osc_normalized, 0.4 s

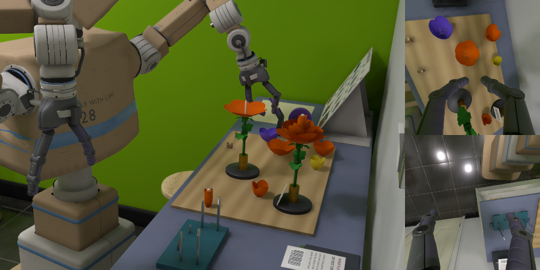R 332 -363 236, 0 0 -100, 0 100 0, 126, tips 0 -74 146, 0 74 147. L 419 384 167, 35 22 -91, 94 -5 35, 21, tips 0 24 145, 0 -14 144. Base. Camera 963 -981 651, -45 81 -36, 87 50 4

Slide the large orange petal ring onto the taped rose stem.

[0.000, 0.000, 0.000, 0.000, 0.000, 0.000, -1.00, 0.000, 0.000, 0.000, 0.000, 0.000, 0.000, -0.067, 0.093, -0.202, -0.119, -0.069, 0.339, 0.54, 0.000, 0.016, 0.014, 0.000, -0.062, 0.021, 0.000, 0.000, 0.000]
